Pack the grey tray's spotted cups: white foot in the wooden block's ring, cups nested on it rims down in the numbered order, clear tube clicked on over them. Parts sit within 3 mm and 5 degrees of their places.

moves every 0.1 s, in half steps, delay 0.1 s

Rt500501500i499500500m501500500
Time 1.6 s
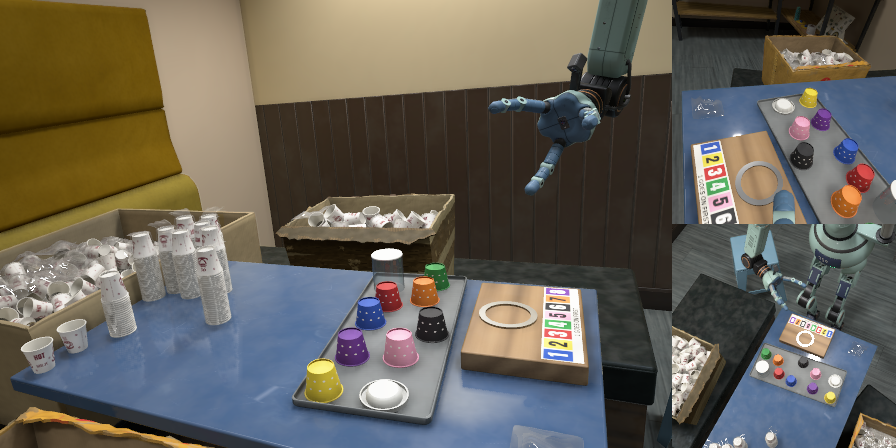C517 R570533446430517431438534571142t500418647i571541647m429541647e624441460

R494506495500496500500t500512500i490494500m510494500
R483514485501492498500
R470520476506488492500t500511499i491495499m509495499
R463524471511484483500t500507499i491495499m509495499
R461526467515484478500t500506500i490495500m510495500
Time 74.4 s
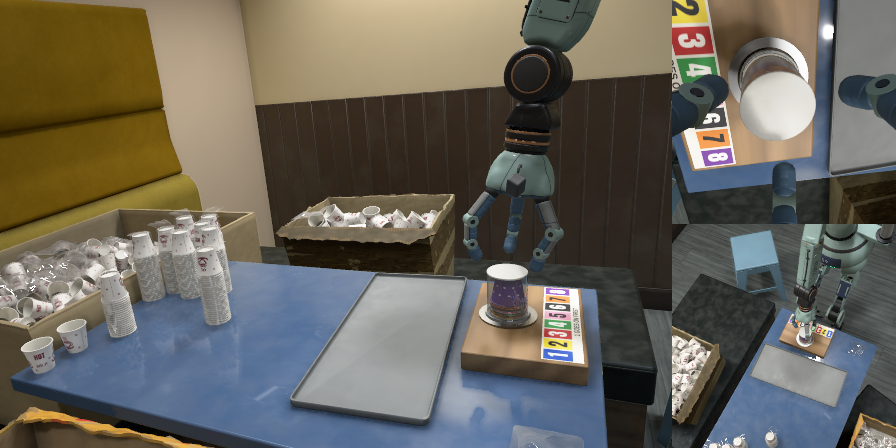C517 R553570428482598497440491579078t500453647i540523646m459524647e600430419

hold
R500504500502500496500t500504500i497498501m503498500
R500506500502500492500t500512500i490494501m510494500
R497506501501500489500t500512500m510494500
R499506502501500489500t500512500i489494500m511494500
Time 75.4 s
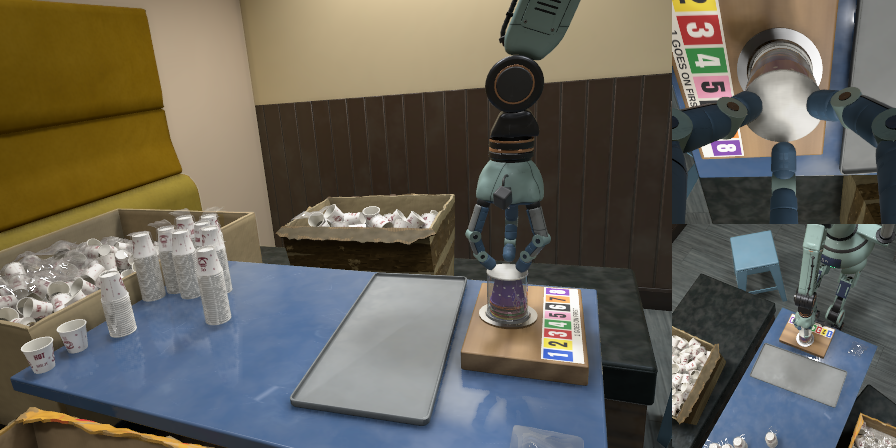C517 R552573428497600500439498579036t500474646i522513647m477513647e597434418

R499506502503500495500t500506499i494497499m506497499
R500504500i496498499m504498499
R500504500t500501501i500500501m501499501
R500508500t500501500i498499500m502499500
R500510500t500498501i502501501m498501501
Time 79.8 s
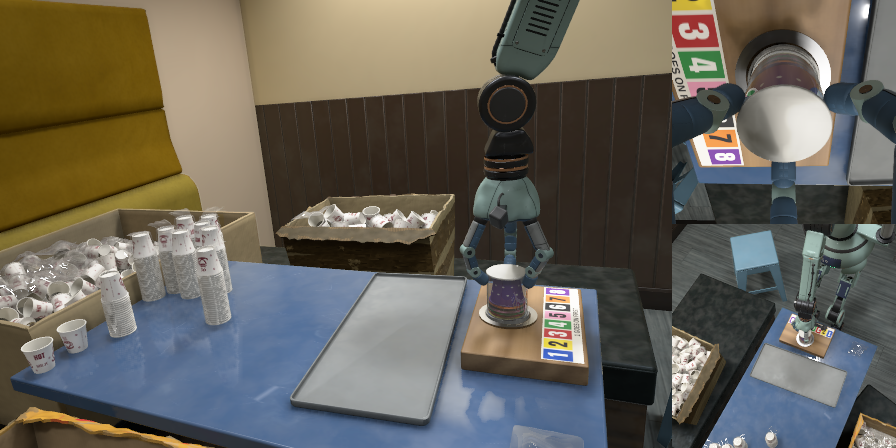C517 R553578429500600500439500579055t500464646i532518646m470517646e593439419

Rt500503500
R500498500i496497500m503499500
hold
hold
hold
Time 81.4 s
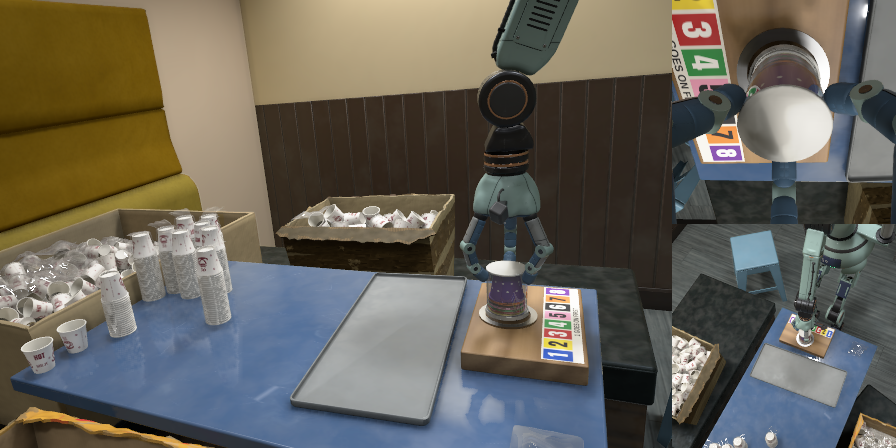C517 R553577429500600500439500579055t500465646i532518646m470518646e594438419

R501504498t500503499i496497499m503498499
R501506498
R500506500t500503500
R500504500
hold
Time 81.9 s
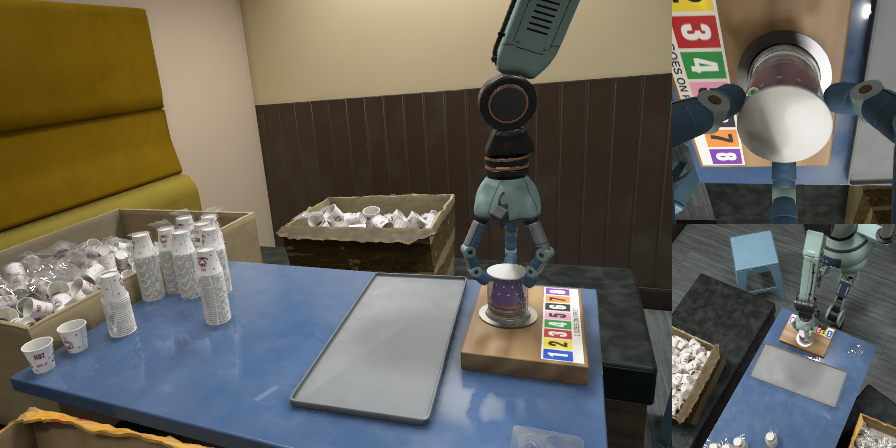C517 R553578428500600500439500579055t500465646i532518646m470517646e593439419

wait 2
R500502500t500502500i498499500m501499500
Rt500500499i499500500m501500500
Rt500498500i502501500m498501500
Rt500495500i504502500m496502500
R500500500t500489500i510505500m490506500
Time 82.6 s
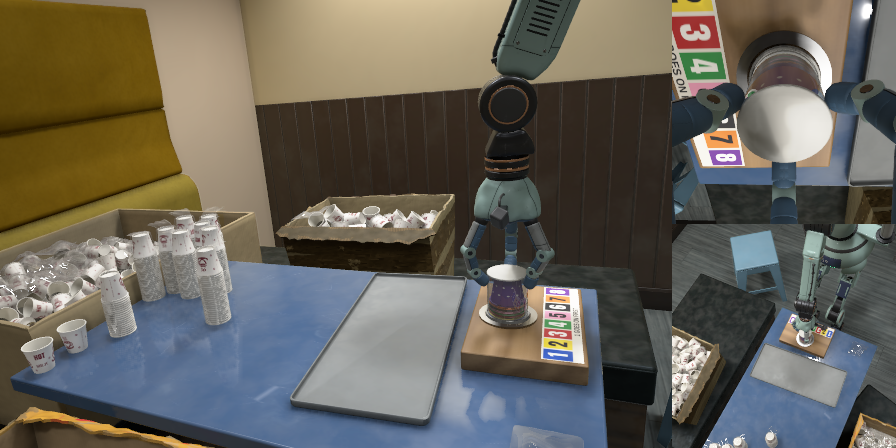C517 R553579428500600500439500579058t500463647i533519646m469518646e593439419

R500494500i507504500
R500480500t500494500
R502464501499500502500
R506448501499500511500
R511438501497500519500
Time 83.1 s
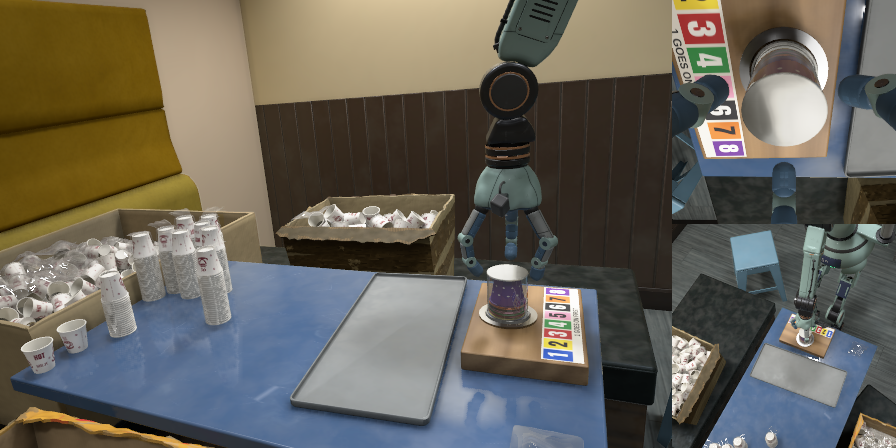C517 R553573428499600500439499579077t500453647i540523646m460523646e595436418

R512442499496500525500
R512454499495500529500
R511466501496500527500
R510472503496500521500
R509478500498500517500
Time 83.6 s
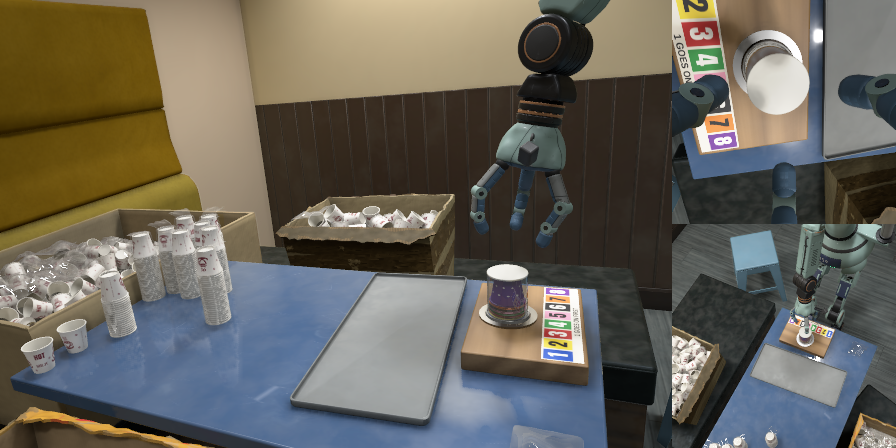C517 R556560429475597497441487580077t500453647i540523646m460523646e608423418

R506480501499500515500
R508478502497500514500
R508478502498500513500
R504484502500500509500
hold
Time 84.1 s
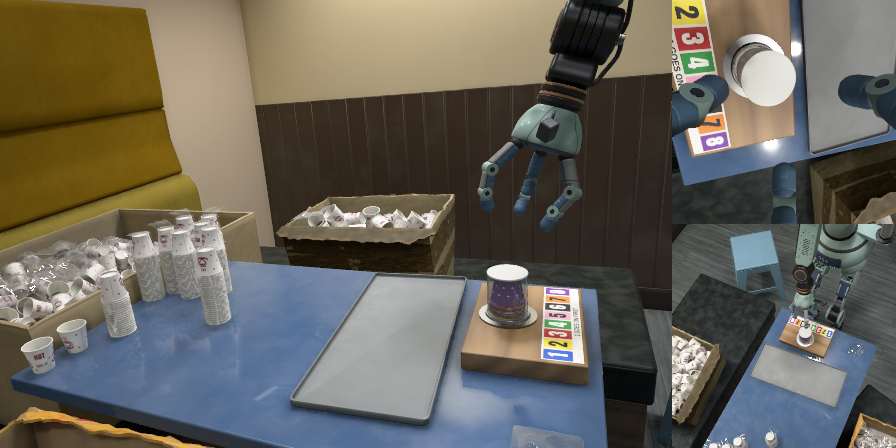C517 R558554429464593496443481580077t500453647i540523646m460523646e614417418

hold
hold
hold
hold
hold
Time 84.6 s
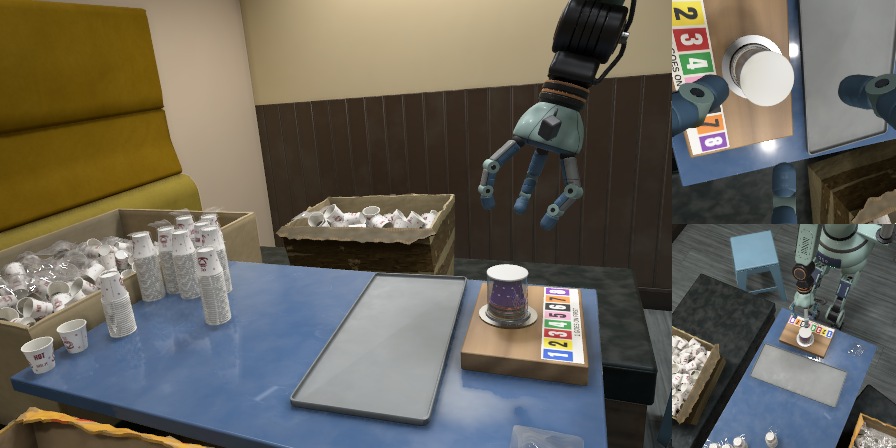C517 R558554429463593496443481580077t500453647i540523646m460523646e615417418

hold
hold
hold
hold
hold
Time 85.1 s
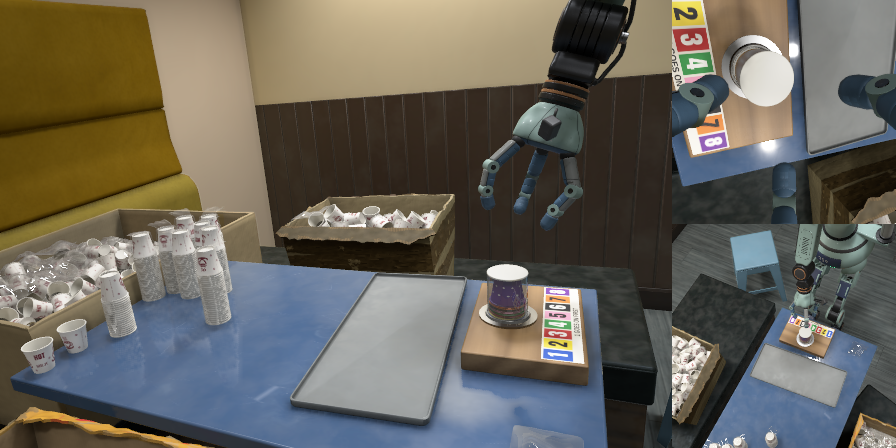C517 R558554429463593496443481580077t500453647i540523646m460523646e615417418

done
